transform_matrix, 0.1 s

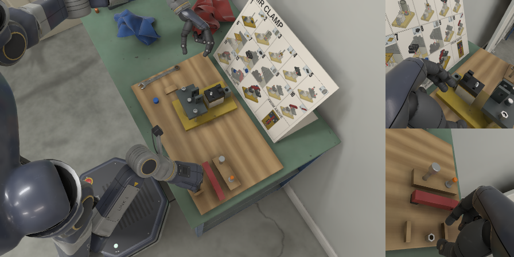R 347 -209 82, -4 -7 -100, 87 -48 0, 12, tips 15 27 124, 15 66 125, 6 43 74, -10 40 66, -21 39 59. L 565 148 159, -46 -62 -64, -80 60 0, 53, tips 15 -13 125, 24 -81 126, 7 -81 126, -10 -40 66, -21 -39 59. Base. Camera 267 -411 1049, 16 33 -93, 88 -48 -2
right matrix: 0.483 0.875 -0.037 0.347 0.872 -0.484 -0.066 -0.209 -0.075 0.000 -0.997 0.082; gripper: 0.012; thumb: 0.015 0.027 0.124; index: 0.015 0.066 0.125; middle: 0.006 0.043 0.074; ring: -0.010 0.040 0.066; little: -0.021 0.039 0.059
left matrix: -0.381 -0.803 -0.459 0.565 -0.512 0.596 -0.618 0.148 0.770 0.000 -0.638 0.159; gripper: 0.053; thumb: 0.015 -0.013 0.125; index: 0.024 -0.081 0.126; middle: 0.007 -0.081 0.126; ring: -0.010 -0.040 0.066; little: -0.021 -0.039 0.059
base: 0.000 0.000 0.000

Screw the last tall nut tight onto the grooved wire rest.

right matrix: 0.487 0.873 -0.037 0.346 0.870 -0.488 -0.066 -0.210 -0.076 0.000 -0.997 0.077; ring: -0.010 0.040 0.065
left matrix: -0.380 -0.803 -0.459 0.565 -0.512 0.596 -0.618 0.148 0.770 0.000 -0.638 0.159
